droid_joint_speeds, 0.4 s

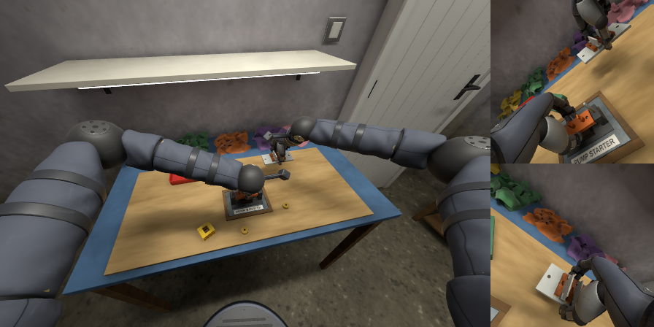R joints 93 38 -102 90 63 -55 54, 648 -155 111, 1 0 -100, 99 17 1, 53, tips 15 14 124, 23 81 126, 6 81 125, -10 43 56, -22 41 51. L joints 96 11 -111 106 54 -82 114, 500 -19 66, 0 0 -100, -98 -18 0, 23, tips 15 -29 124, 24 -67 125, 6 -67 125, -10 -40 63, -21 -39 57. Torso joints 645. Base. Head -2 43. Camera 133 -3 561, 73 -2 -69, -3 -100 0

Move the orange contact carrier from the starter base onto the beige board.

[0.00, 0.00, 0.00, 0.00, 0.00, 0.00, 0.00, 0.61, 0.000, 0.000, 0.000, 0.000, 0.000, 0.000, 0.000, 0.000, 0.000, 0.000, 0.000, 0.000, 0.000, 0.000, 0.000, 0.08, 0.03, 0.09, 0.04, 0.10, -0.06, -0.06, 0.92, 0.000, 0.000, 0.000, 0.000, 0.000, 0.000, 0.000, 0.000, 0.000, 0.000, 0.000, -0.007, -0.001, -0.001, -0.006, 0.000, 0.000, 0.000, 0.000, 0.00, 0.00]
